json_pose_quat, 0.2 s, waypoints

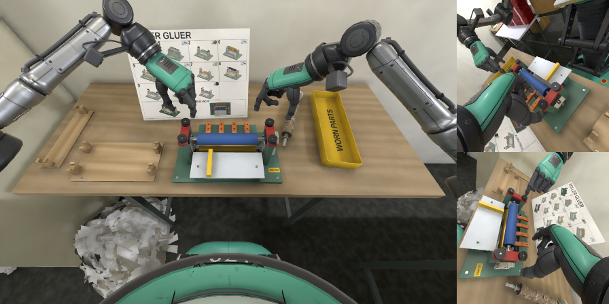R 477 -122 964, 0 1 -100, 39 92 1, 51, tips 14 4 125, 18 92 127, 5 48 98, -10 40 66, -22 39 59. L 478 129 965, 0 0 -100, 39 92 0, 32, tips 15 -14 124, 15 -79 125, 6 -44 74, -10 -40 65, -21 -39 59. Base. Head 0 50. Camera 122 0 1298, 55 0 -84, 0 -100 0
{"right": {"position": [0.477, -0.122, 0.964], "rotation": [0.001, 0.201, 0.980, 0.006], "gripper": 0.051, "thumb": [0.014, 0.004, 0.125], "index": [0.018, 0.092, 0.127], "middle": [0.005, 0.048, 0.098], "ring": [-0.010, 0.040, 0.066], "little": [-0.022, 0.039, 0.059]}, "left": {"position": [0.478, 0.129, 0.965], "rotation": [0.000, 0.199, 0.980, 0.000], "gripper": 0.032, "thumb": [0.015, -0.014, 0.124], "index": [0.015, -0.079, 0.125], "middle": [0.006, -0.044, 0.074], "ring": [-0.010, -0.040, 0.065], "little": [-0.021, -0.039, 0.059]}, "base": [0.000, 0.000, 0.000], "head": [0.002, 0.878]}

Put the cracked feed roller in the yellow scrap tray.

{"right": {"gripper": 0.096, "thumb": [0.015, -0.012, 0.123], "index": [0.024, 0.105, 0.125], "middle": [0.004, 0.105, 0.126], "little": [-0.021, 0.039, 0.060]}, "left": {"position": [0.477, 0.129, 0.965], "rotation": [0.000, 0.198, 0.980, 0.001], "thumb": [0.015, -0.015, 0.124], "middle": [0.006, -0.043, 0.073], "ring": [-0.010, -0.040, 0.067]}}
